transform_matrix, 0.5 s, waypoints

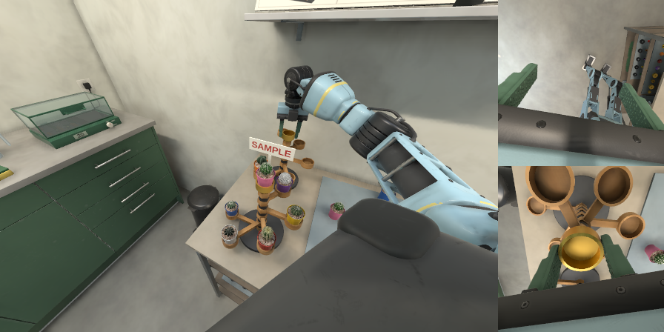R 576 -504 253, 0 0 -100, -66 -75 0, 52. L 334 396 420, 0 0 -100, 26 -97 0, 110. Base. Head -32 40. Camera 149 -45 591, 65 -41 -64, -53 -85 0
right matrix: 0.753 -0.658 0.001 0.576 -0.658 -0.753 0.001 -0.504 0.000 -0.002 -1.000 0.253; gripper: 0.052
left matrix: 0.966 0.259 0.003 0.334 0.259 -0.966 -0.002 0.396 0.003 0.003 -1.000 0.420; gripper: 0.110
base: 0.000 0.000 0.000
head: -0.559 0.698

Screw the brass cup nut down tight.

right matrix: -0.217 -0.976 0.002 0.577 -0.976 0.217 -0.001 -0.504 0.000 -0.002 -1.000 0.253; gripper: 0.045
left matrix: 0.966 0.259 0.003 0.334 0.259 -0.966 -0.002 0.396 0.002 0.003 -1.000 0.420
